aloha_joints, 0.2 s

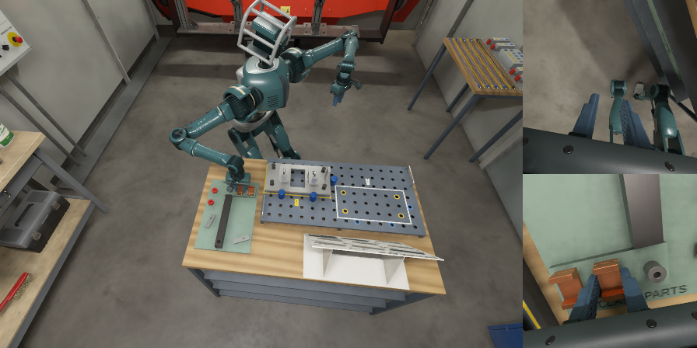R joints 115 112 -122 126 -102 89 71, 257 -455 854, 0 0 -100, -81 -58 0, 30. L joints 119 58 -99 124 -69 94 59, 349 214 1028, 0 0 -100, -14 -99 0, 30. Torso joints 348. Base. Camera 792 -849 1915, -40 41 -82, 74 67 -3
[2.075, 1.006, -1.733, 2.172, -1.204, 1.641, 1.021, 0.27, 2.016, 1.958, -2.121, 2.200, -1.780, 1.556, 1.238, 0.27, 0.348, 0.000, 0.000, 0.000]

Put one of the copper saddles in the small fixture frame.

[2.075, 1.006, -1.733, 2.173, -1.204, 1.640, 1.021, 0.27, 2.016, 1.958, -2.117, 2.201, -1.778, 1.559, 1.239, 0.00, 0.348, 0.000, 0.000, 0.000]
